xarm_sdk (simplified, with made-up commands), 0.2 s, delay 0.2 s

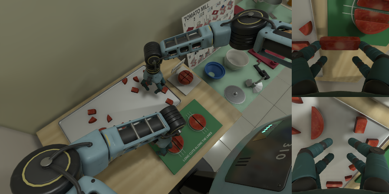R 488 -62 910, -11 0 -99, -90 -41 10, 29, tips 19 -23 131, 19 23 132, -19 22 131, -19 -22 131. L 282 116 922, -2 23 -97, -99 -12 -1, 71, tips 18 43 131, 19 -45 131, -19 -38 131, -19 35 131. Base. Camera 247 207 1554, 31 -29 -90, -64 -76 2
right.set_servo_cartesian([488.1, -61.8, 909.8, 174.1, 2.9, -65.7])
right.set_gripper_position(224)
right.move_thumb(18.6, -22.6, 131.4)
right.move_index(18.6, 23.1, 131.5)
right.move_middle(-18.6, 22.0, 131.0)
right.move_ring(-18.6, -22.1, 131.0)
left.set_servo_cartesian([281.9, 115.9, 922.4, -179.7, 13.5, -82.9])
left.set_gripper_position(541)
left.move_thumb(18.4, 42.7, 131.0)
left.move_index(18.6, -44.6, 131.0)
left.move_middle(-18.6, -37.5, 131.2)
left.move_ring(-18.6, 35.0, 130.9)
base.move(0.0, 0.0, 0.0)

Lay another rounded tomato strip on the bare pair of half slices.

right.set_servo_cartesian([550.6, -80.1, 899.7, 180.0, 0.3, -80.7])
right.set_gripper_position(221)
right.move_thumb(18.6, -22.4, 131.3)
right.move_index(18.6, 22.8, 131.5)
right.move_middle(-18.6, 22.3, 131.1)
right.move_ring(-18.6, -22.5, 131.1)
left.set_servo_cartesian([225.9, 56.7, 919.3, -179.7, 13.1, -89.7])
left.set_gripper_position(427)
left.move_thumb(18.4, 39.0, 131.1)
left.move_index(18.6, -38.8, 131.1)
left.move_middle(-18.6, -37.6, 131.2)
left.move_ring(-18.6, 34.6, 130.9)
